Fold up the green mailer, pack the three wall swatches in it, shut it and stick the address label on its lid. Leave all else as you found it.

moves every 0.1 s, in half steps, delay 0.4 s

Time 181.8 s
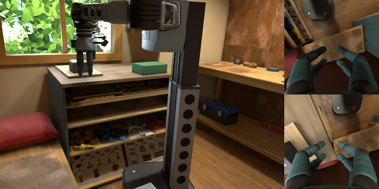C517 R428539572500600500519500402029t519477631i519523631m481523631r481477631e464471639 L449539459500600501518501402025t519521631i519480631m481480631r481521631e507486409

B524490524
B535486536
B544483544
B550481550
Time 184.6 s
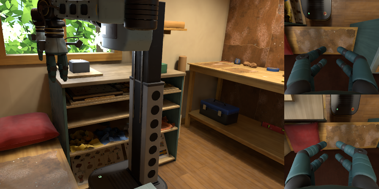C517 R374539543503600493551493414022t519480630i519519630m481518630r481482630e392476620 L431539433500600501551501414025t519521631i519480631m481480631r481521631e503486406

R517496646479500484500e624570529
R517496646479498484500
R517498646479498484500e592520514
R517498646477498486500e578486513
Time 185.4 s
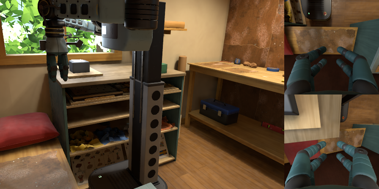C517 R378537588519593468548463421025t519479631i519521631m481521631r481479631e434499642 L432539434500600500551500414025t519521631i519480631m481480631r481521631e503486406

R514494646479500487500e483428506
R514494646479498487500e463432500 Le501498499
R514496643479498487500e442442495
R509508634480498489500e425468489
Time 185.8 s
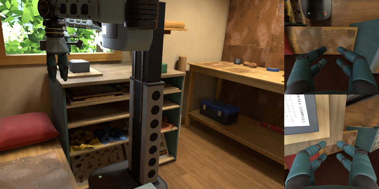C517 R381537611526586457545450426025t519479631i519521631m481521631r481479631e442492644 L432539434500600500551500414025t519521631i519480631m481480631r481521631e503486406

R505524619485500490500
R498554592490500493500
R492574564
R491574537
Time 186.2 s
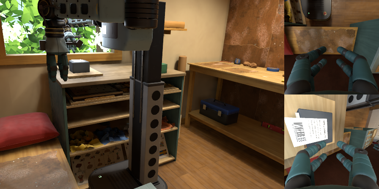C517 R383536634533578447541437434025t519479631i519521631m481521631r481479631e438481645 L432539434500600500551500414025t519521631i519480631m481480631r481521631e503485406

R493558518
R497534508
hold
hold
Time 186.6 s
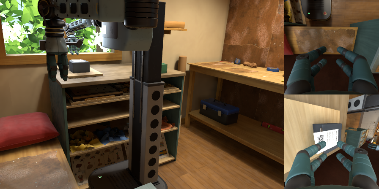C517 R383543650536571440538430439025t519479631i519521631m481521631r481479631e424482642 L431539434500600500551500414025t519521631i519480631m481480631r481521631e503485406

hold
hold
hold
hold
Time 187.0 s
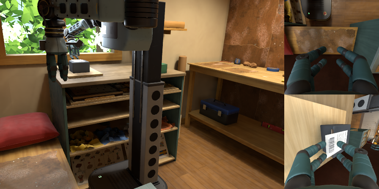C517 R382550652537572441538430439025t519479631i519521631m481521631r481479631e418485640 L431539434500600500551500414025t519521631i519480631m481480631r481521631e503485406

hold
R503498497
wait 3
R501504499
R503512497
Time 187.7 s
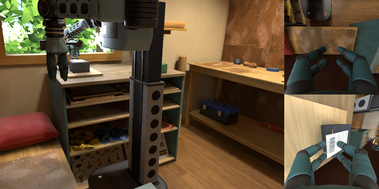C517 R382550652537572441538431439025t519479631i519521631m481521631r481479631e418485640 L431539434500600500551500414025t519521631i519480631m481480631r481521631e503485406

R503520494
R506526492499498501500
R510522485
R513514479t500504500i500496500m500495500r500505500
R514504480500500500500
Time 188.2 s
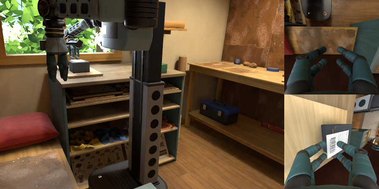C517 R382552652537572441538431439025t519479631i519521631m481521631r481479631e418485640 L432539434500600500551500414025t519521631i519480631m481480631r481521631e503485406

R513498485t500504500i500496500m500495500r500505500
Rt500504500i500496500m500495500r500505500
Rt500504500i500496500m500495500r500505500
Rt500504500i500496500m500495500r500505500
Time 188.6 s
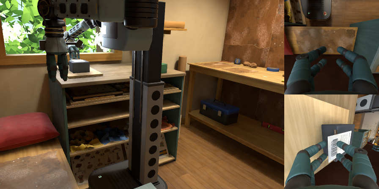C517 R383555650537572441539430440022t519481631i519519631m481519631r481481631e418485640 L431539434500600500551500414025t519521631i519480631m481480631r481521631e503485406

R501496501t500504500i500496500m500495500r500505500
Rt500504500i500496500m500495500r500505500
R501494501t500504500i500496500m500495500r500505500
R501494501t500504500i500496500m500500499r500505500
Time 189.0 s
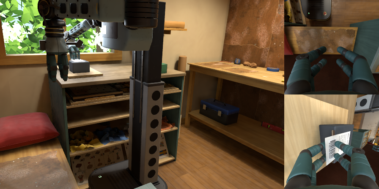C517 R384555648537572441538430439012t519486631i519515631m481513631r481487631e421485641 L431539434500600500551500414025t519521631i519480631m481480631r481521631e503485406

R500496503t500505500i500495500m500500499r500500499
R500496503t500505500i500500501
Rt500503498i500494497m500491497r500507497
Rt500507496i500486493m500484494r500514494
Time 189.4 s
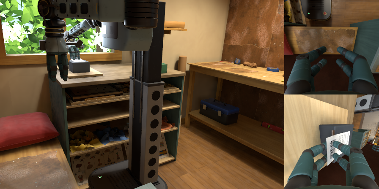C517 R384555648537572441538430439004t519491631i519510631m481510632r481491631e421485641 L432539434500600500551500414025t519521631i519480631m481480631r481521631e503485406

R500498503t500510494i500480489m500479490r500520490
hold
R500498503
R501494501t500508496r500517491
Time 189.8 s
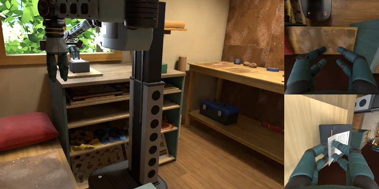C517 R384554649537572441538430440000t519494631i519510631m481509631r481493631e421485641 L432539434500600500551500414025t519521631i519480631m481480631r481521631e503485406

R501486501r500516491
R504474499
R506462494
R511454489
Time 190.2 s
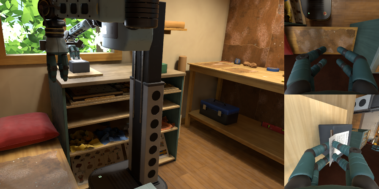C517 R384554648537571441538430440000t519495629i519508630m481508631r481496630e421485641 L432539433500600500551500414025t519521631i519480631m481480631r481521631e503485406

R514448480
R519442476
R519440473
R521436470
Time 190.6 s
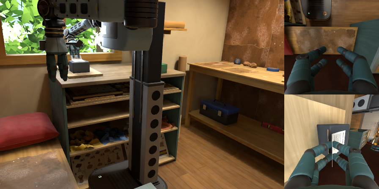C517 R384550648537572441538430439000t519496629i519507630m481507631r481496630e423483642 L431539434500600500551500414025t519521631i519480631m481480631r481521631e503485406

R523434469
R524428468e545468503
R523422469e537462500
R519428473e531464497
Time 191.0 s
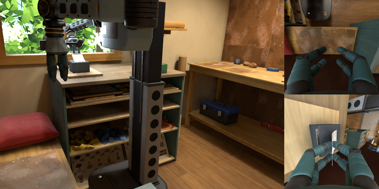C517 R386541644537572441539431439000t519496629i519507630m481507631r481496630e431480643 L432539434500600500551500414025t519521631i519480631m481480631r481521631e503485406

R516442479e524468496
R510464487t500507497m500480490r500514493e511478497
R507482493
hold
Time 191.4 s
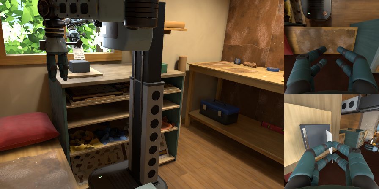C517 R389530640537572441539431439000t519496629i519507630m481507631r481496630e438476644 L431539434500600500551500414025t519521631i519480631m481480631r481521631e503485406

hold
hold
R494498491500504500500
R483498480500506500500
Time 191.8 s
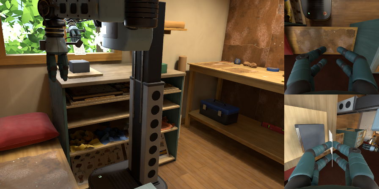C517 R391524638537572441539431439000t519496629i519507630m481507631r481496630e441471644 L432539434500600500551500414025t519521631i519480631m481480631r481521631e503485406

R464498460501512501500
R444498440504518501500
R424496420504526501500m500480488r500515492
R412496407504532501500
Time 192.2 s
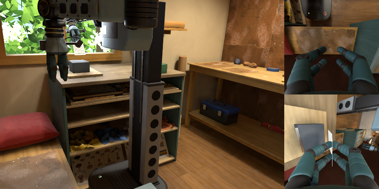C517 R390524637536572441538430439000t519496629i519507630m481507631r481496630e441471644 L432539434500600500551500414025t519521631i519480631m481480631r481521631e503485406

R403496399504534501500
R399496394506536503500
R399494392504536504500
R403494390503536503500
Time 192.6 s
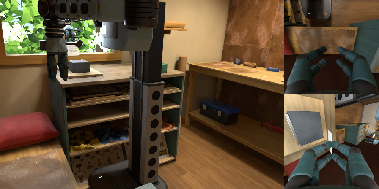C517 R381524628530573439532432434000t519496629i519507630m481507631r481496630e438472644 L432539434500600500551500414025t519521631i519480631m481480631r481521631e503485406

R413496386501538504500
R425498381500538503500
R445500372497538503500
R462502364494538503500
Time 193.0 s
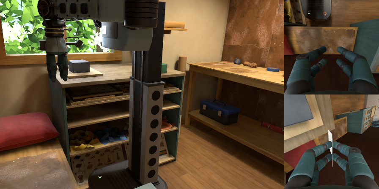C517 R364523611518575437519434427000t519496629i519507630m481507631r481496630e431473643 L431539434500600500551500414025t519521631i519480631m481480631r481521631e503485406

R477504357494538503500
R486506351494538503500
R490506350491538503500
R491506349491538503500
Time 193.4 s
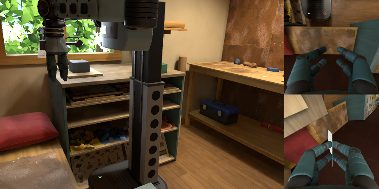C517 R352524592505576435505435424000t519496629i519507630m481507631r481496630e425475642 L431539434500600500551500414025t519521631i519480631m481480631r481521631e503485406

R493506350491540503500
R493506350491540503500
R498508350490538504500
R504508350489538506500
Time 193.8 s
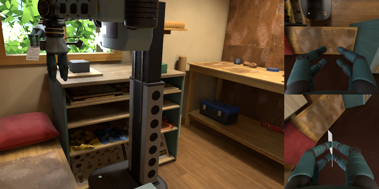C517 R348525569491574433490433427000t519496629i519507630m481507631r481496630e422475641 L432539434500600500551500414025t519521631i519480631m481480631r481521631e503485406

R518510350486538508500
R531510355483538511500
R545512355480536514500t500506497m500479487
R556512358477536517500
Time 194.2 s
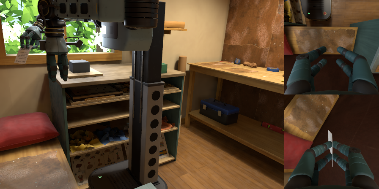C517 R347527545476572435476431432000t519496629i519507630m481507631r481496630e413477637 L432539434500600500551500414025t519521631i519480631m481480631r481521631e503485406

R561514359476538518500
R563514359476538518500e420610379
R566514362474538520500i500484491
R572516368474538522500
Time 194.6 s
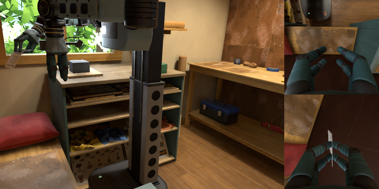C517 R351530522460566436467425443000t519495629i519507630m481506631r481495630e401485630 L432539434500600500551500414025t519521631i519480631m481480631r481521631e503485406

R584522378474538525500
R593526389471536528500e509624326
R598528406473534529500e528608340
R595528423476528529500
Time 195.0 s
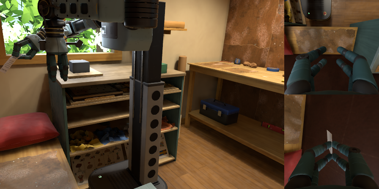C517 R360533500442554439464416460000t519495629i519507630m481506631r481495630e389501613 L432539434500600500551500414025t519521631i519480631m481480631r481521631e503485406

R580522444481522524500
R560516464487514518500
R536508482491508511500
R518504493
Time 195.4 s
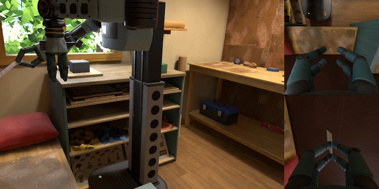C517 R373537483424536446471407478000t519495629i519507630m481506631r481495630e388521587 L432539433500600500551500414025t519521631i519480631m481480631r481521631e503485406

hold
R501500501
hold
hold
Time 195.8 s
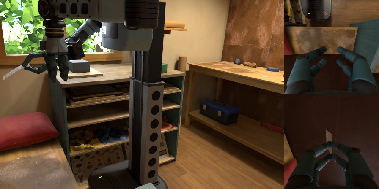C517 R382539477417525451479403487000t519495629i519507630m481506631r481495630e394530573 L432539433500600500551500414025t519521631i519480631m481480631r481521631e503485406

hold
hold
R497500506
hold
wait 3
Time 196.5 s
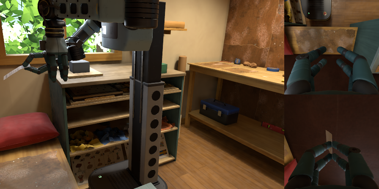C517 R382539476416524451479403488000t519495629i519507630m481506631r481495630e394531572 L432539433500600500551500414025t519521631i519480631m481480631r481521631e503485406

hold
B494503494
B482508483
B468514469
B457520457
